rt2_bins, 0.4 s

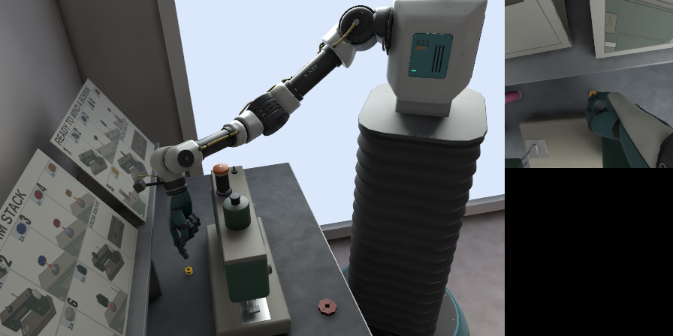R 492 -478 115, 29 82 -50, 2 -53 -85, 0, tips 33 78 95, 28 110 121, 6 40 64, -10 37 59, -22 37 55. Base. Camera 1121 19 813, -76 -38 -53, -41 91 -8

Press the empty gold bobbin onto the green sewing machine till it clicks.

0 127 125 104 128 128 128 255 128 128 128 128 128 128 128 128 128 128 128 128 128 128 128 128 128 128
